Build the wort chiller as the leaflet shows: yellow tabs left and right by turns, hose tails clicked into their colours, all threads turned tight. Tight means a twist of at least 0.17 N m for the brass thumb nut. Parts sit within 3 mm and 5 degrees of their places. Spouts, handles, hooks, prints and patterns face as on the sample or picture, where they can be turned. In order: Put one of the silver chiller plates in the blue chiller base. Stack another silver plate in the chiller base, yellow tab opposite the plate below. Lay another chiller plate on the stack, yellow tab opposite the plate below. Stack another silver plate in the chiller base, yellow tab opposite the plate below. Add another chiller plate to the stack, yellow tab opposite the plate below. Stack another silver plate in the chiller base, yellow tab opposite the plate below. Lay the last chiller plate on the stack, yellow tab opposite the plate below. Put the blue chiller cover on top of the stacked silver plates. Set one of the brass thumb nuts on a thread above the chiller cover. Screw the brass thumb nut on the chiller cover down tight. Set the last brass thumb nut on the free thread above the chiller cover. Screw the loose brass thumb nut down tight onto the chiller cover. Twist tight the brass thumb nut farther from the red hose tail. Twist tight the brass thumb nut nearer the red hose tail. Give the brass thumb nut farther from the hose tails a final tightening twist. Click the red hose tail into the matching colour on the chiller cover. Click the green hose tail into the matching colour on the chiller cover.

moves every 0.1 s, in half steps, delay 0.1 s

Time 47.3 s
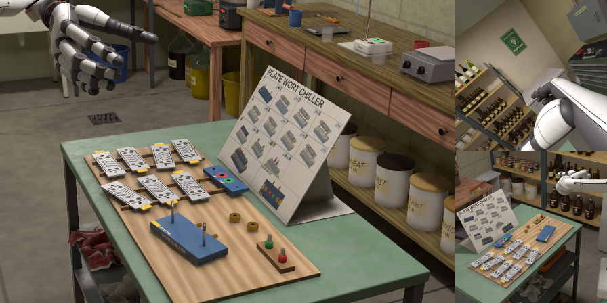C524 R459580541593526474472504404136t521485675i530648677m506649678r482650673l460647646e335569518

hold
B502504500
B509515500
B517529501
B523540501
B525545501
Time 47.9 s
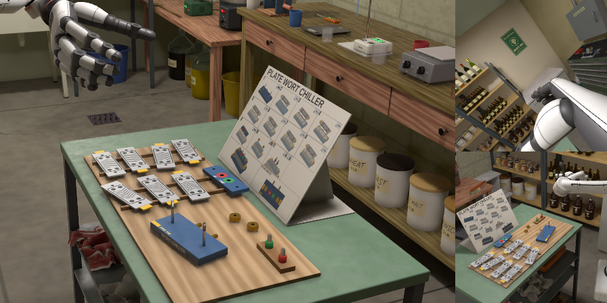C524 R456580554593526474472504404136t521485675i530648677m506649678r482650673l460647646e332569530

B524542500
B520535500
R502500496 B513522500
hold
hold
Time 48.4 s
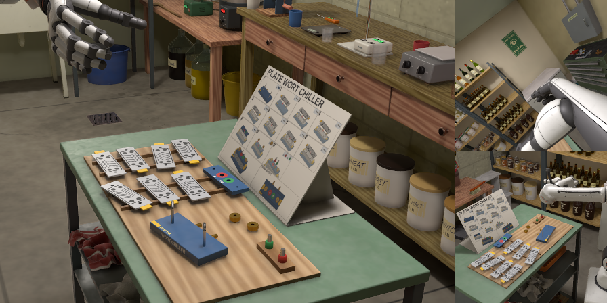C524 R451580572593526474472504404136t521484675i530648677m506649678r482650673l460647646e327569548

hold
hold
hold
hold
hold
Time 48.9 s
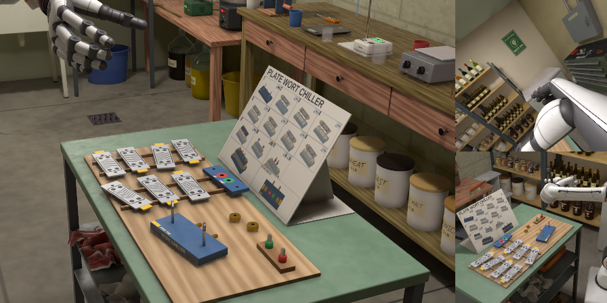C524 R451580571593526474472504404136t521484675i530648677m506649678r482650673l460647646e327569547

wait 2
Ri501500500m501500500r500485502l500497502
Ri503500500m502500500r501441491l502469509
Ri503500500m503500500r502417458l509424494
Rr503431425l510414454
Rr502469435l506446436
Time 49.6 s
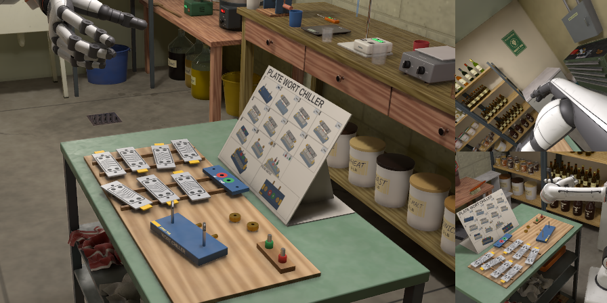C524 R451580571593526474472504404136t521484675i533648677m509649678r484562629l468569637e327569547

Ri501500500l501487452
Rr501500492l499502479
Ri500498501r501500497l501502491
R503504504498496504500t500506501i500491501m500494500
R507510513494488511500t500511502i500486501m500488500
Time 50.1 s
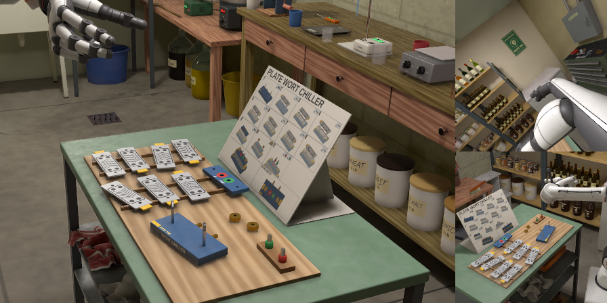C524 R452581572593528476474503403134t521488676i533641679m509646678r486557594l470556585e327569547

R513518523488480519500t500512501i500488500m500488500
R520524531483472525500t500512500i500490499m500488500
R524532540480466530500t500510500i500489500m500488500
R526536545478462534500t500511500i500488500m500488500
R526540550478460534500t500512500i500487500m500488500
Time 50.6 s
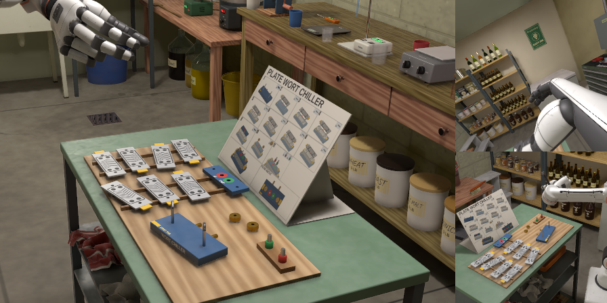C524 R458590583587549495505482402095t522507677i533622678m509625678r486557594l470556584e326570546

R525544551478460534500t500510500i500488500m500488500
R526546554478458534500t500510500i500489500m500488500
R525546556478458534500t500510500i500495500m500489500
R522546557477458531500t500510500i500496500m500495500
R522546557478458529500t500499500i500499500m500499500
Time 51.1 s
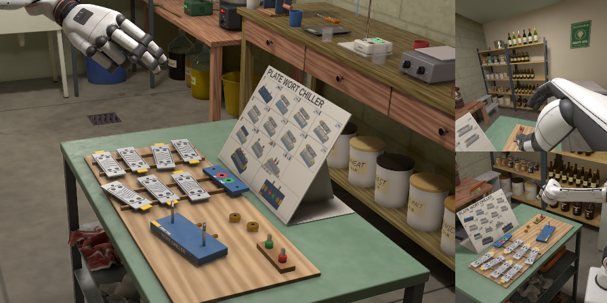C524 R463603598568572510544470415067t522522677i533610678m509610678r486557594l470556584e327570547

R522548557478456529500t500508499i500493499m500494499r500500498l500500498
R522548557479456527500t500501500i500499500m500498500r499500500l500499500
R522548557479454527500t500510499i500496500m500496499r500500499l500500499
R522550557478454525500t500499500i500503500m500502500r500500501l500500501
R523548555479454523500t500499500i500502500
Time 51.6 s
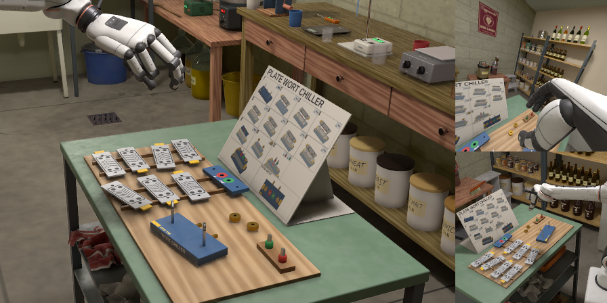C524 R468618614541590514581471448057t522528676i533605678m509606677r486557593l469556584e333569554

R526550554479452523500
R527552552482452522500
R525554551484450519500
R526554550485450517500
R525554547485450517500
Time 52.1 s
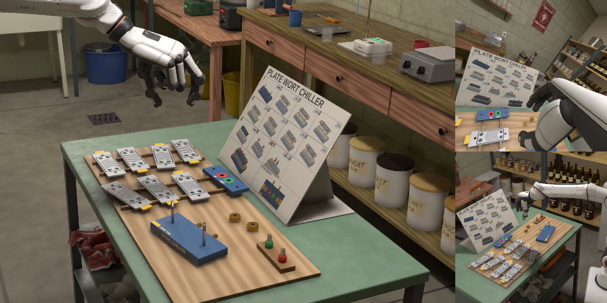C524 R474634629516598508599485496062t521525676i533608678m509608677r486557594l469556584e346569563

R523554546488452514500
R520554544491454513500
R514552539494460511500
R510550532496466507500
R506548523499474506500
